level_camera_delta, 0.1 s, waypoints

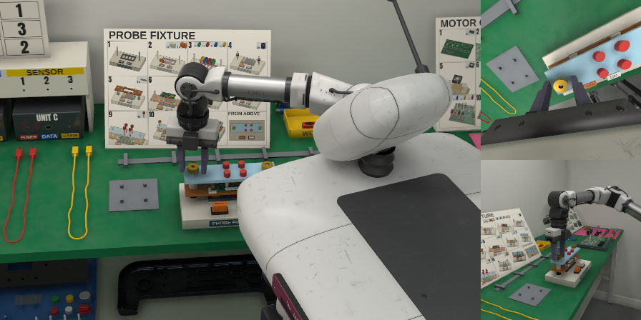R -73 1092 1443, 0 100 0, 99 0 -10, 39. Camera 1205, 2 60 80, 100 -3 0

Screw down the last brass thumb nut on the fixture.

R500500500500441500500
